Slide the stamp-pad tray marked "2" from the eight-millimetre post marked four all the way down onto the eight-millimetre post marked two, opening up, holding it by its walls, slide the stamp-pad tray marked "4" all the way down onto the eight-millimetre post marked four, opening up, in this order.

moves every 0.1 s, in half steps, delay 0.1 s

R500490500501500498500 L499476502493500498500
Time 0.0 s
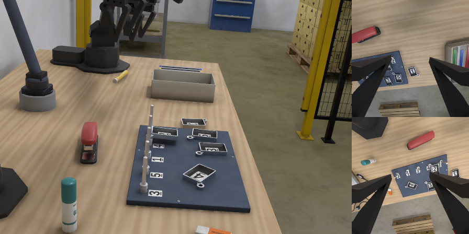C523 R478546457498600499510501599066 L481562531499600502511498599066

R507500510502498499500 L498468515
R521516529502494501500 L498456536493504496500
R538540552504488505500 L497446553490504495500
R552560572504484507500 L498446557
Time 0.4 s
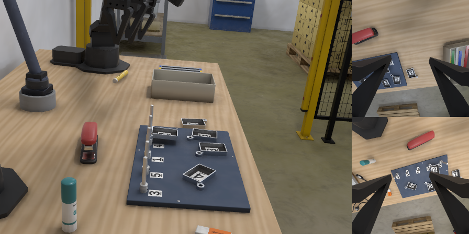C523 R479547458497600499510502599066 L481562532499600502512498599066

R560576585502482508500 L499458546
R566586591503482510496
R568590593503482510500
R569592595503482510500
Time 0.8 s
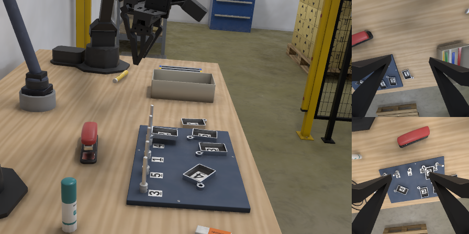C523 R487560468491600498502502600066 L480560539500600501513499599066

R568592591501482510500
R565592587501482510500
R558592579501484510500
R555594567502486506500
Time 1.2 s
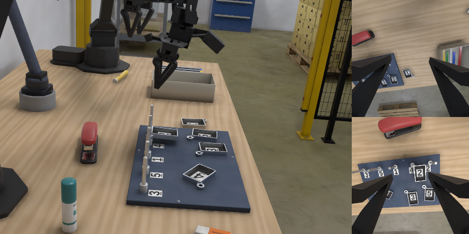C523 R498579483482598495492504600062 L480561540500600503513497599066

R540592551501490504500
R524588533501494502500
R510574520
R503554512
